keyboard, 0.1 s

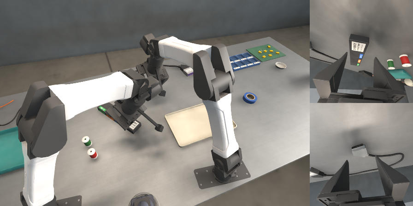R -7 568 581, -19 94 30, -91 -5 -41, 75. L -97 576 385, -38 87 30, -61 1 -79, 75. Camera 641, 0 76 65, 100 0 0

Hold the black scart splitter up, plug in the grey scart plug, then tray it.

R> a3 f1 w1 q1 l1 L> d3 f2
